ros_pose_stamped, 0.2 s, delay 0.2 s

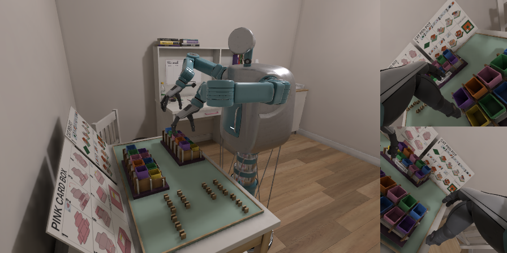R 420 -208 220, 0 0 -100, 98 19 0, 90, tips 15 -6 124, 24 100 126, 7 99 126. L 415 49 179, 0 0 -100, -99 -17 0, 86, tips 15 5 125, 24 -96 126, 7 -97 125. Base. Camera 651 943 564, -27 -89 -37, -96 28 2
right_pose: {position: {x: 0.4196, y: -0.2075, z: 0.2204}, orientation: {x: 0.638, y: 0.770, z: 0.002, w: 0.001}}
right_gripper: {position: 0.0901}
right_thumb: {thumb_x: 0.0154, thumb_y: -0.0059, thumb_z: 0.1239}
right_index: {index_x: 0.0239, index_y: 0.0997, index_z: 0.1256}
right_middle: {middle_x: 0.0066, middle_y: 0.0987, middle_z: 0.1258}
left_pose: {position: {x: 0.4148, y: 0.0494, z: 0.1786}, orientation: {x: -0.764, y: 0.645, z: -0.001, w: 0.002}}
left_gripper: {position: 0.0861}
left_thumb: {thumb_x: 0.0149, thumb_y: 0.0049, thumb_z: 0.1248}
left_index: {index_x: 0.0238, index_y: -0.0958, index_z: 0.1259}
left_middle: {middle_x: 0.0070, middle_y: -0.0966, middle_z: 0.1253}
base: {forward: 0.0000, left: 0.0000, turn_left: 0.000}

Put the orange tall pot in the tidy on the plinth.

right_pose: {position: {x: 0.4197, y: -0.2075, z: 0.2203}, orientation: {x: 0.638, y: 0.770, z: 0.001, w: 0.001}}
right_thumb: {thumb_x: 0.0155, thumb_y: -0.0060, thumb_z: 0.1239}
right_index: {index_x: 0.0238, index_y: 0.0997, index_z: 0.1248}
right_middle: {middle_x: 0.0066, middle_y: 0.0989, middle_z: 0.1258}
left_pose: {position: {x: 0.4029, y: 0.1355, z: 0.2147}, orientation: {x: -0.764, y: 0.645, z: 0.001, w: 0.001}}
left_gripper: {position: 0.0901}
left_thumb: {thumb_x: 0.0150, thumb_y: 0.0056, thumb_z: 0.1246}
left_index: {index_x: 0.0235, index_y: -0.0981, index_z: 0.1259}
left_middle: {middle_x: 0.0069, middle_y: -0.0996, middle_z: 0.1250}
base: {forward: 0.0000, left: -0.0001, turn_left: 0.000}
